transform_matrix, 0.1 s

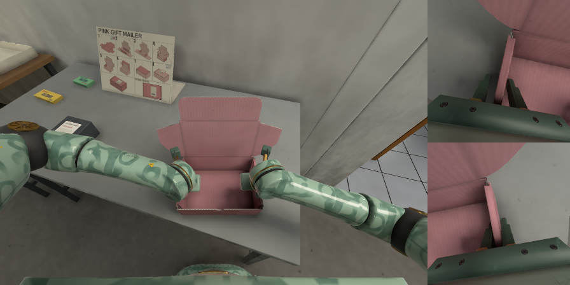R 400 -137 809, 40 -5 -91, 2 -100 7, 12. L 395 106 803, 38 10 -92, 1 -99 -11, 36. Base. Head 0 52. Camera 143 0 1356, 62 0 -79, 0 -100 0
right matrix: 0.916 0.016 0.400 0.400 0.041 -0.998 -0.053 -0.137 0.398 0.065 -0.915 0.809; gripper: 0.012
left matrix: 0.925 0.010 0.379 0.395 -0.032 -0.994 0.103 0.106 0.378 -0.107 -0.920 0.803; gripper: 0.036
base: 0.000 0.000 0.000
head: 0.001 0.907

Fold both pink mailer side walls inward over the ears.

right matrix: 0.916 0.012 0.401 0.400 0.046 -0.996 -0.075 -0.139 0.399 0.087 -0.913 0.806; gripper: 0.009
left matrix: 0.912 0.023 0.409 0.398 -0.044 -0.987 0.154 0.110 0.408 -0.159 -0.899 0.789
